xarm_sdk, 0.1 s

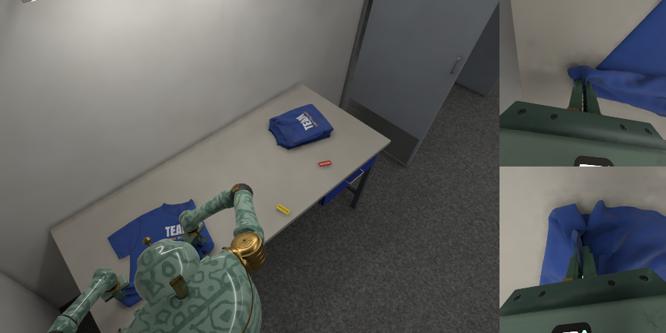R 423 -216 866, 2 -1 -100, -33 95 -1, 4. L 429 182 865, 2 0 -100, -2 -100 0, 4. Base. Camera -331 39 2342, 49 -40 -77, -66 -76 -3
right.set_servo_cartesian([423.1, -215.8, 866.5, -179.3, 0.8, -161.0])
right.set_gripper_position(32)
left.set_servo_cartesian([428.9, 182.1, 865.4, -180.0, -1.0, -1.3])
left.set_gripper_position(33)
base.move(0.0, 0.0, 0.0)

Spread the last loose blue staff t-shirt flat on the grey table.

right.set_servo_cartesian([427.0, -216.2, 863.3, -179.3, 1.1, -161.0])
right.set_gripper_position(17)
left.set_servo_cartesian([433.3, 181.7, 862.7, -180.0, -1.3, -1.3])
left.set_gripper_position(0)
